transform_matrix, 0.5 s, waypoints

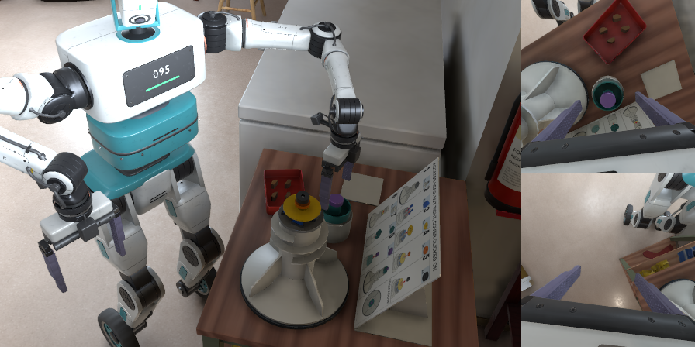R 357 -362 978, 0 0 -100, 0 100 0, 128. L 497 284 884, 0 0 -100, -23 97 0, 128. Base. Camera 1111 -635 1881, -53 54 -66, 70 71 2
right matrix: -1.000 0.002 0.001 0.357 0.002 1.000 0.000 -0.362 -0.001 0.000 -1.000 0.978; gripper: 0.128
left matrix: -0.974 -0.228 0.001 0.497 -0.228 0.974 0.002 0.284 -0.001 0.002 -1.000 0.884; gripper: 0.128
base: 0.000 0.000 0.000

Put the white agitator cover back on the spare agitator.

left matrix: -0.977 -0.213 0.000 0.504 -0.213 0.977 0.002 0.283 0.000 0.002 -1.000 0.755
